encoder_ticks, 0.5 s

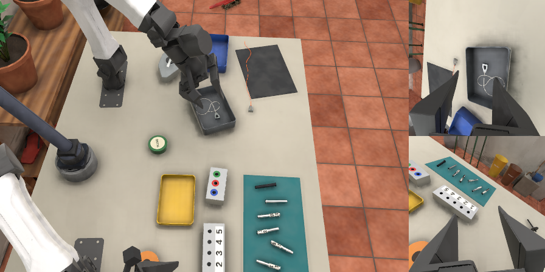R joints -52 -46 166 22 32 100, 289 -322 123, 87 26 -42, 46 -73 50, 75. L joints 24 -14 134 30 98 114, 364 149 87, 51 -7 -86, -86 -6 -51, 63. Camera 333 -474 853, 1 55 -83, 100 -2 0
1457,1529,3933,2294,2414,3182,75,2319,1887,3567,2393,3163,3343,63

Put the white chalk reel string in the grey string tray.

1457,1528,3933,2294,2414,3182,75,2336,1790,3505,2552,3164,3343,75
